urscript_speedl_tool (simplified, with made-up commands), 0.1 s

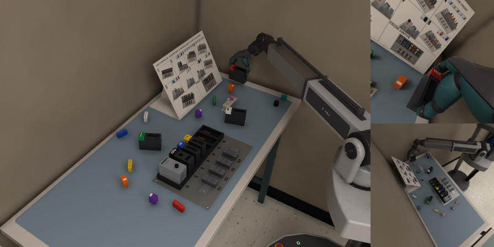R 299 1035 1652, 0 100 0, -79 0 61, 92, tips 15 -4 123, 21 105 118, 4 101 123, -13 97 119, -28 96 101. Base. Camera 1142, 1 65 76, 100 -1 0

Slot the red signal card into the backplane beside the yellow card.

speedl(in_tool([0.000, 0.000, 0.000, 0.00, 0.00, 0.00]), a=5)
rq_move(43)
set_thumb([0.000, 0.000, 0.000])
set_index([0.000, 0.000, 0.000])
set_middle([0.000, 0.000, 0.000])
set_ring([0.000, 0.000, 0.000])
set_little([0.000, 0.000, 0.000])
set_base([0.000, 0.000, 0.00])
